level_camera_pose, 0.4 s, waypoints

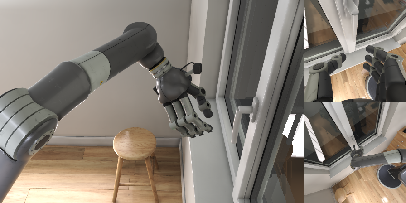R 139 610 695, 62 73 -29, -43 1 -90, 56, tips 0 -39 176, 30 39 178, 0 40 178, -30 38 178. Camera 2012, 0 62 79, 100 0 0
R535653424562573471457501410056t500500500i500500500m500500500r500500500

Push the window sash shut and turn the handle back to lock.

R523649425562573471457500410056t500499500i500499500m500499500
